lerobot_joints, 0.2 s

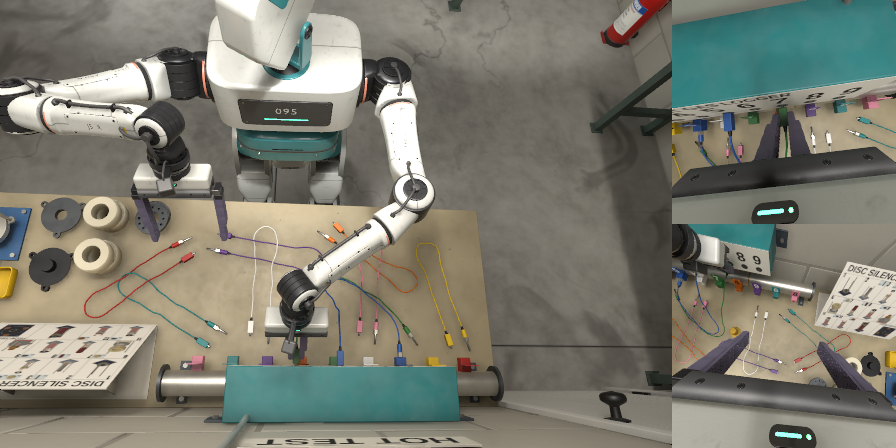R joints 122 53 -84 125 99 -96 72, 414 -196 378, 45 1 -90, 2 -100 0, 128. L joints 95 8 -93 63 76 -76 56, 653 27 215, 41 -1 -91, -2 -100 0, 15. Torso joints 356. Base. Camera 671 28 1214, -32 9 -94, 2 100 9
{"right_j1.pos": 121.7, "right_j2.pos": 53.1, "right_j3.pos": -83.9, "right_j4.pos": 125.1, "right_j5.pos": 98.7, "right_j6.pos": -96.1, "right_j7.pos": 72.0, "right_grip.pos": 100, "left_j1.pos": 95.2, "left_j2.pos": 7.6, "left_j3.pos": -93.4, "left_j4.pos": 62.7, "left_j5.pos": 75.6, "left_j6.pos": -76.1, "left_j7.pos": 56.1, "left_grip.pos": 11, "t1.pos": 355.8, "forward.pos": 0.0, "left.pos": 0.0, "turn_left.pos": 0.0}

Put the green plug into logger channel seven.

{"right_j1.pos": 121.5, "right_j2.pos": 53.1, "right_j3.pos": -84.0, "right_j4.pos": 124.9, "right_j5.pos": 98.6, "right_j6.pos": -96.0, "right_j7.pos": 71.7, "right_grip.pos": 100, "left_j1.pos": 94.8, "left_j2.pos": 6.4, "left_j3.pos": -93.3, "left_j4.pos": 59.5, "left_j5.pos": 75.2, "left_j6.pos": -74.9, "left_j7.pos": 54.2, "left_grip.pos": 0, "t1.pos": 355.7, "forward.pos": 0.1, "left.pos": 0.0, "turn_left.pos": 0.0}
